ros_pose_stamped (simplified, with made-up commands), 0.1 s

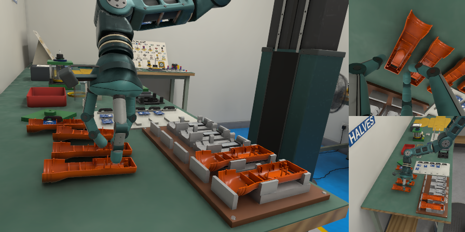R 490 189 45, 7 0 -100, 7 -100 0, 41, tips 0 -59 153, 11 7 152, -11 6 151. Base. Camera 537 634 225, -35 -90 -27, -94 34 8
pose: {position: {x: 0.4898, y: 0.1890, z: 0.0447}, orientation: {x: 0.999, y: 0.036, z: 0.036, w: 0.000}}
gripper: {position: 0.0405}
thumb: {thumb_x: 0.0000, thumb_y: -0.0595, thumb_z: 0.1528}
index: {index_x: 0.0115, index_y: 0.0066, index_z: 0.1520}
middle: {middle_x: -0.0112, middle_y: 0.0065, middle_z: 0.1511}
base: {forward: 0.0000, left: 0.0000, turn_left: 0.000}

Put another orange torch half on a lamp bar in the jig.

pose: {position: {x: 0.4866, y: 0.1893, z: 0.0246}, orientation: {x: 0.999, y: 0.035, z: 0.036, w: -0.001}}
gripper: {position: 0.0406}
thumb: {thumb_x: 0.0000, thumb_y: -0.0594, thumb_z: 0.1530}
index: {index_x: 0.0118, index_y: 0.0063, index_z: 0.1520}
middle: {middle_x: -0.0115, middle_y: 0.0061, middle_z: 0.1511}
